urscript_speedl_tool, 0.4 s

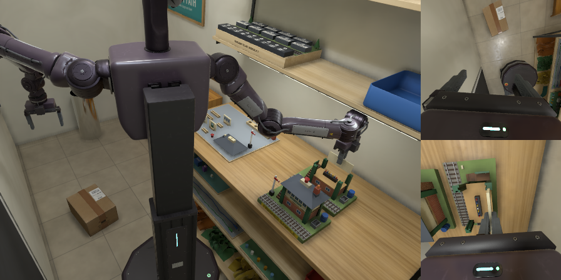R 602 785 958, 2 100 -2, 80 0 60, 4. L -704 767 1112, 0 100 0, 95 0 31, 110. Base. Camera 941, 3 59 81, 100 -5 0

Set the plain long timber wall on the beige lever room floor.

speedl(in_tool([0.001, 0.001, 0.013, 0.00, 0.00, 0.00]), a=5) # right
rq_move(255) # right
speedl(in_tool([0.000, 0.000, 0.000, 0.00, 0.00, 0.00]), a=5) # left
rq_move(0) # left
set_base([0.000, 0.000, 0.000])
